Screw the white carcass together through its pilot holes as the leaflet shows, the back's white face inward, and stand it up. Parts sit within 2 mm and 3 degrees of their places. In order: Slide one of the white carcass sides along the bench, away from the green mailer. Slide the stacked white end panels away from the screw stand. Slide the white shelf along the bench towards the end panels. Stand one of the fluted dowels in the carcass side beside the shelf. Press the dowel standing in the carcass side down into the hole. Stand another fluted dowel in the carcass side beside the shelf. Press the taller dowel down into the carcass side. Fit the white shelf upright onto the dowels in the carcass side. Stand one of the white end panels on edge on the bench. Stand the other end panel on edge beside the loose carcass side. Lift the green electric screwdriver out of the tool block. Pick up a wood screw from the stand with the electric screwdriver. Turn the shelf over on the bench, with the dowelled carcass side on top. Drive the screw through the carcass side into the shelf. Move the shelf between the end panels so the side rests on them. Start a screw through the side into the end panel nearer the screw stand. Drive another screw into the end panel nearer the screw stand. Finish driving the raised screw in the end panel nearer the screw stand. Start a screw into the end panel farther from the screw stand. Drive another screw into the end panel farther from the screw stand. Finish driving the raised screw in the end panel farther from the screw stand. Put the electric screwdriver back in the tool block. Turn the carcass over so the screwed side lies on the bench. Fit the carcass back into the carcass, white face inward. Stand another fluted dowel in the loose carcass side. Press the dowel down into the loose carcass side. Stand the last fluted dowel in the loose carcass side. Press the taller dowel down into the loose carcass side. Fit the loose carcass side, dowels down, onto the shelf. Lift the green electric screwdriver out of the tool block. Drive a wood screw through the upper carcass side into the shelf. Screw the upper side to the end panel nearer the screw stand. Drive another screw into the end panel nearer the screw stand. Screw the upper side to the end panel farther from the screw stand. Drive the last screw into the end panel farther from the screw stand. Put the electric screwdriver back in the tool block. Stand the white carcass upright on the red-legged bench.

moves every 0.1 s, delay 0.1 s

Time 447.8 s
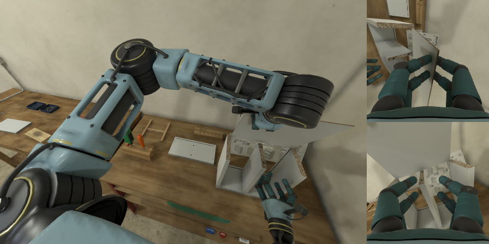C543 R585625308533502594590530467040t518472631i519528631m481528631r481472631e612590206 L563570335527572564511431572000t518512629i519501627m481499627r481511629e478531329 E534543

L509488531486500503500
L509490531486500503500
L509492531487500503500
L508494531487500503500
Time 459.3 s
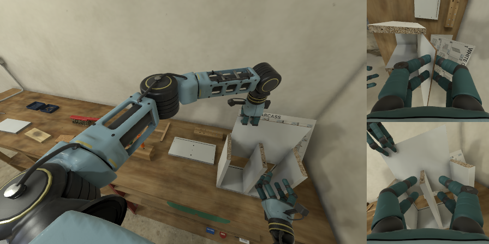C543 R584625308533502594590530467040t518472631i519528631m481528631r481472631e612590205 L570601360515597520519477595000t519512628i519500628m481498628r481510629e487550329 E534543

L499552498
L499549499
L498542499
L499534499
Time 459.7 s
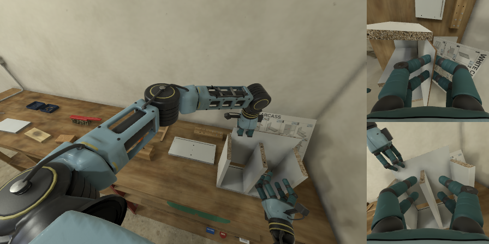C543 R584625308533502594590530467040t518472631i519528631m481528631r481472631e612590205 L570617360515597520519477596000t519512628i519500628m481498628r481510629e488556329 E534543

L499525499
L499519498
L499514499
L499511498
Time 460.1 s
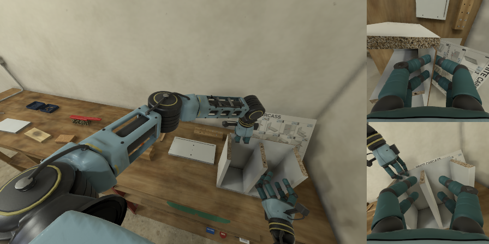C543 R584625308533502594590530467040t518472631i519528631m481528631r481472631e612589205 L570627360515597520519477596000t519512628i519500628m481498628r481510629e489561328 E534543

L499508499
hold
hold
hold
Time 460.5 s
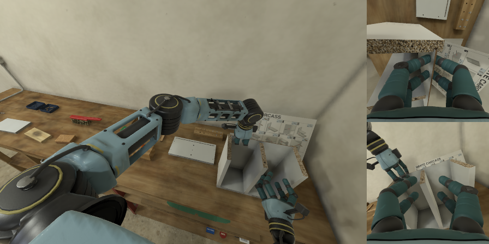C543 R584625308533502594590530467040t518472631i519528631m481528631r481472631e612590205 L570630360515597520519477595000t519512628i519500628m481498628r481510629e489563327 E534543

L499501499
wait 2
L499502499500500500500t500472481i500529478m500535469r500459458
Lt500490495i500511494m500514492r500482490
Lt500501500i500499500m500499500r500501500
Lt500503500i500497500m500497500r500503500
Lt500503500i500496500m500496500r500503500
